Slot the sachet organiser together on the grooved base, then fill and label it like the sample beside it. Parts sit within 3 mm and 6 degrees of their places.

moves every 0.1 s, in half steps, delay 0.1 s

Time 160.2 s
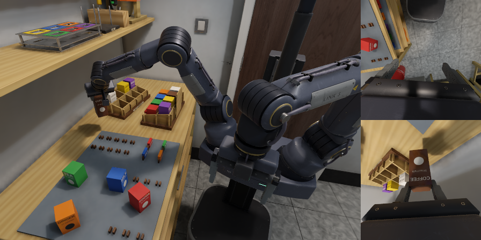C535 R407617465460575553420500440049e497540409 L536602325500600500590500456110e608533354

R507482579501478502500
R509480576501478502500
R507472573500480500500
R506464569500482500500
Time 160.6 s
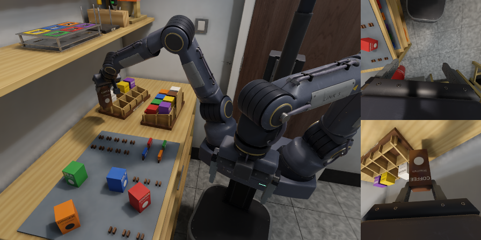C535 R408614479453574547429500429049e500535425 L536602325500600500590500456110e608533354

R506472567500480500500
R507484571500480500500
R506492575500478500500
R507496577500478500500
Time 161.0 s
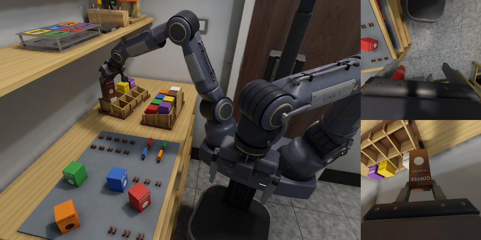C535 R408610493447575540440500420049e502534437 L536602325500600500590500456110e608533354

R508498583501478502500
R508498581500478500500
R506496581501476502500
R502498574501478502500
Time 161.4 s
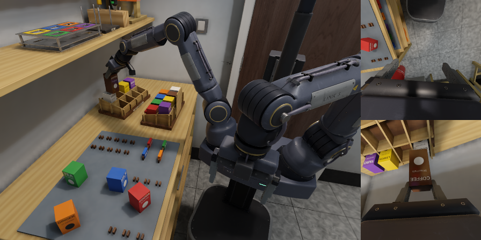C535 R409610511440575529455499410049e498538445 L536602325500600500590500456110e608533354

R502516560502484501500
R503534541502488499500
R504540522
R503536512500498500500
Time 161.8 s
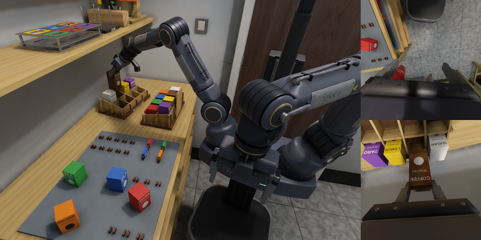C535 R408614520438574524464500407049e493543452 L536602325500600500590500456110e608533354

R503522503
hold
hold
hold
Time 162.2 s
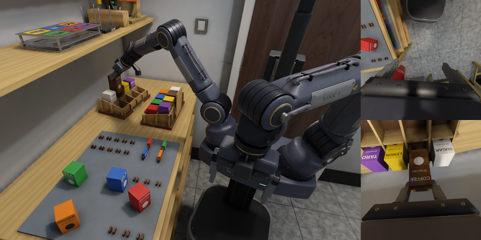C535 R409618521438574524464500407049e492544452 L536602325500600500590500456110e608533354

hold
R502518499
R504542499
R504560499
R504564501
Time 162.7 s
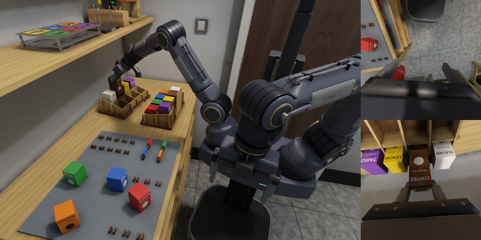C535 R409624521438574524464500407049e491546454 L536602325500600500590500456110e608533354

R502558501
R502546501
R502532499
R504522499
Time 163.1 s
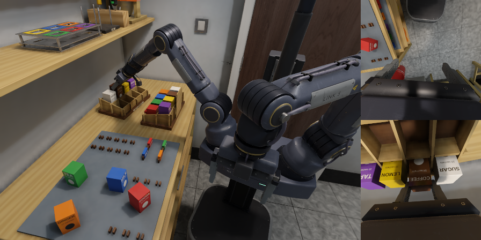C535 R409636521438574524464500407049e488549458 L536602325500600500590500456110e608533354

R504510501
hold
hold
hold
hold
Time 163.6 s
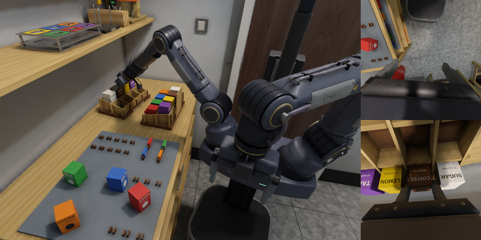C535 R409638521438574524464500407049e488550458 L536602325500600500590500456110e608533354

R502500499500498500510
R502500499500498500507
hold
hold
hold
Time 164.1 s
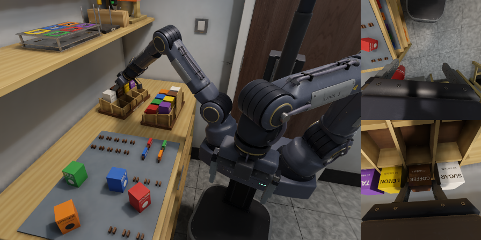C535 R409638521437574524465500407056e488550458 L536602325500600500590500456110e608533354

hold
R502484501
R502462499
R502446491500498500507
R502448479499494498500
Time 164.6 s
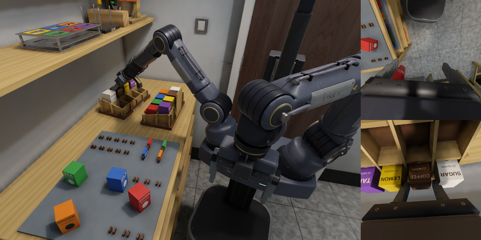C535 R409634521437574524465500406056e489547456 L536602325500600500590500456110e608533354

R499464452497484497500
R498486424498476494500
R497500399498468494500
R498506387498464494500
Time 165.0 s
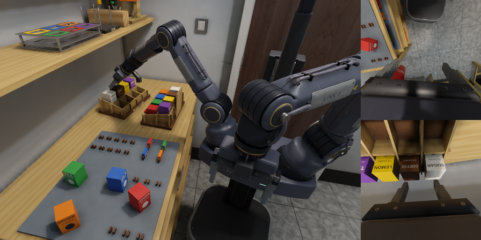C535 R408628509437577515477500403063e493543452 L536602325500600500590500456110e608533354

R499506384498462492500
R499506382500462492500
R499506382500462492500
R501506382500462492500
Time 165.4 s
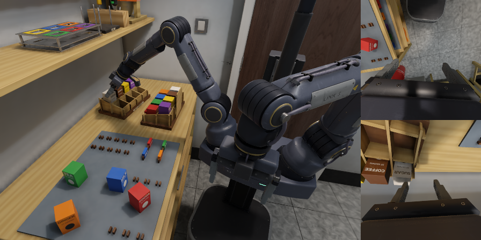C535 R408630484440580498504500400063e497539448 L536602325500600500590500456110e608533354

R500506386500464494500
R501508382500462494500
R502508385502462491500
R501506384502462491500
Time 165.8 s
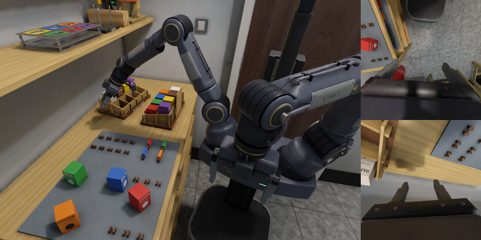C535 R407632457448583482534500406063e498538445 L536602325500600500590500456110e608533354

R501506384502462493500
R501506384502462493500
R502506385504462493500
R502506385505462495500
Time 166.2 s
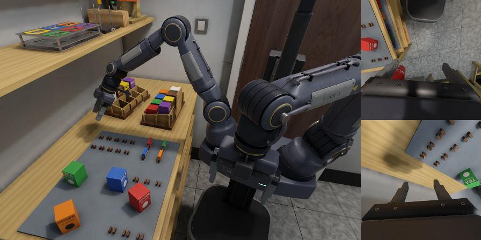C535 R407633436458586472555500416063e496538442 L536602325500600500590500456110e608533354

R501506384505462495500
R502506387505464495500
R502504385505462495500
R502506387505462496500
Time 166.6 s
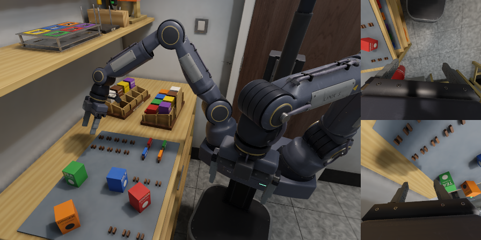C535 R407635412470589466575500434063e490541437 L536602325500600500590500456110e608533354

R503506389505464496500
R502506387507464496500
R501504398507466496500
R502506410506470498500
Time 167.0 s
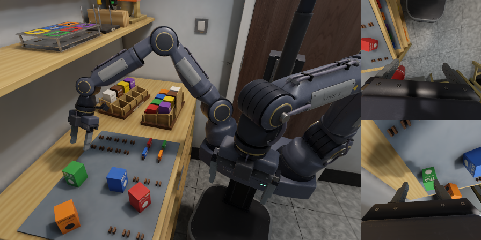C535 R407637388483592464590500457063e483547428 L536602325500600500590500456110e608533354

R503512435504478499500
R503518458502484499500
R502516479
R502508493
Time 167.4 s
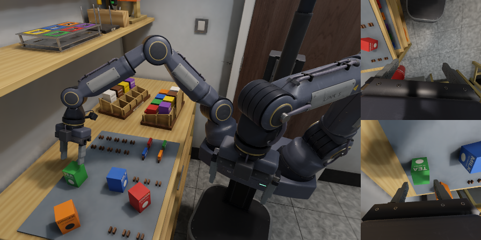C535 R407640375489593464596500471063e479551423 L536602325500600500590500456110e608533354

hold
hold
hold
R501518502
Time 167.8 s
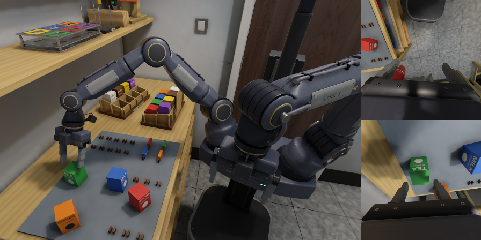C535 R408641375489593464596500471063e479551423 L536602325500600500590500456110e608533354

R501538504
R501544504
R501534502
R502518499
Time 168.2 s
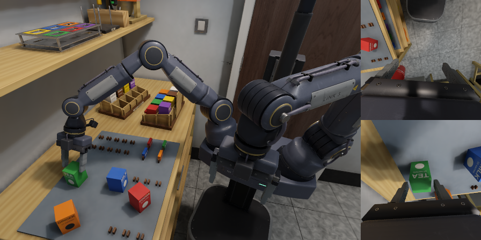C535 R407649375489593464596500471063e476555423 L536602325500600500590500456110e608533354

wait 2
R504498501500500500496
hold
R502498501
hold
